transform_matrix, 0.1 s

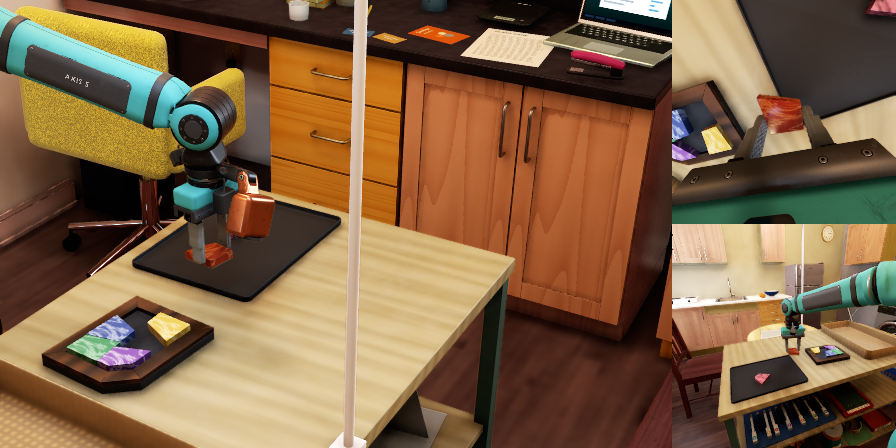R 495 277 903, 2 1 -100, -16 99 0, 49. Camera 1722 -615 1741, -64 61 -46, 68 73 2
matrix: -0.987 -0.162 0.023 0.495 -0.162 0.987 0.006 0.277 -0.024 0.002 -1.000 0.903; gripper: 0.049

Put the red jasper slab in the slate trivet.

matrix: -0.839 -0.542 0.042 0.499 -0.542 0.840 0.012 0.238 -0.042 -0.013 -0.999 0.903; gripper: 0.046
